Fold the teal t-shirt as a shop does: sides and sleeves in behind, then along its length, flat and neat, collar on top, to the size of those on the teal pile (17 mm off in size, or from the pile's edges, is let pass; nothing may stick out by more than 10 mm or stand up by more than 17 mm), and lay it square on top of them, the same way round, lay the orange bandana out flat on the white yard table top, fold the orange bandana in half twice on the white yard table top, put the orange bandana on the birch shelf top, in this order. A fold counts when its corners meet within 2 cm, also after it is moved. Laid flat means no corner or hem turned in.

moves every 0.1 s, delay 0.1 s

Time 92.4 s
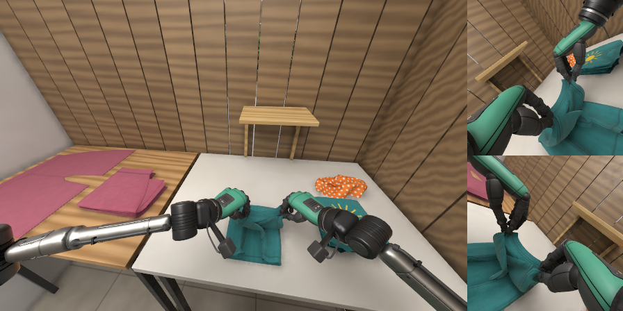C532 R539601329480590538458457580000t515542624i522551626m504549626r487547622l472549610e606584223 L506598328529591530437542435000t516459625i523449626m509448627r488453621l472451610e393561276

R489505488504500502500 L487508492503500497500
R488506486504500502500 L487510490503500497500
R488508485504500502500 L487510490503500496500
R488509485504500502500 L488511489504500496500
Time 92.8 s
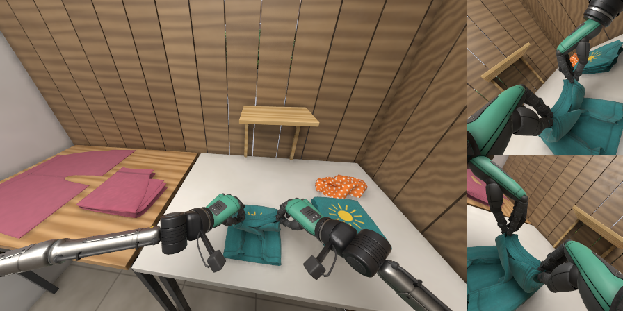C532 R535603325478588542459453578000t515542624i522551626m504549626r487547622l472549610e604587218 L501601326533588534439547437000t516459625i523449626m509448627r488453621l472451610e388561270

R489510484505500503500 L488513489504500496500
R490511484505500503500 L490514489504500497500
R491512484505500503500 L491514489503500497500
R494513485504500502500 L494515488503500496500e495504486
